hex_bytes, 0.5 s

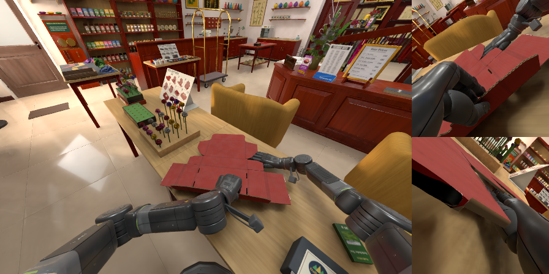R 293 637 480, -32 92 21, -77 -38 51, 29, tips 55 104 74, 26 143 97, 4 153 102, -17 145 97, -40 123 85. L 109 490 256, 24 95 19, -40 28 -87, 0, tips 16 -39 123, 21 -52 125, 3 -49 124, -12 -46 121, -28 -49 109. Base. Head 2 38. Camera 1399, 0 64 77, 100 0 0

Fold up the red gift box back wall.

7FF8038027E27FF800B1380080080080080080080080080080080080080080080084F8DAA3E7FB5FA8B8FFF7F28008078008008008008008007FF7F3806800800800800800800800800
